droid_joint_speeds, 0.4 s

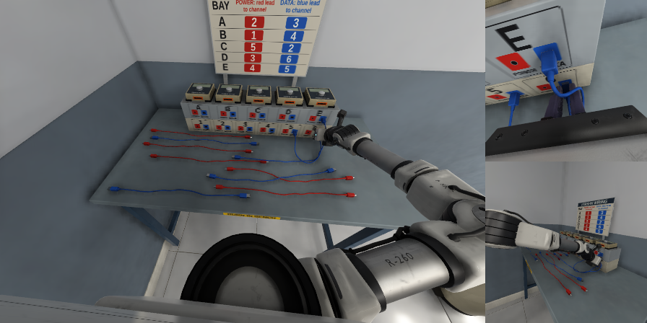R joints 78 100 -108 94 -106 23 30, 864 -302 48, 79 1 -61, 1 -100 0, 14. Torso joints 608. Base. Head 5 50. Camera 246 7 545, 64 6 -76, 9 -100 0

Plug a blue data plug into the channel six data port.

[-0.03, -0.01, 0.00, -0.03, 0.02, 0.00, -0.02, 1.00, 0.000, 0.000, 0.000, 0.000, 0.00, 0.00]
